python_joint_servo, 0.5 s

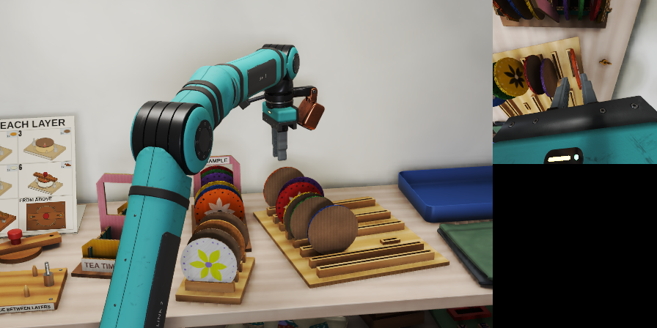R joints 25 28 64 0 88 50, 847 -372 163, 0 0 -100, 97 25 0, 22. Camera -861 -190 716, 95 -6 -32, -7 -100 -3
arm.servo_j([0.443, 0.481, 1.124, 0.005, 1.532, 0.872])
arm.gripper.move(0.022)

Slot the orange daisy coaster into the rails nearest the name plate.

arm.servo_j([0.453, 0.501, 1.116, -0.002, 1.517, 0.836])
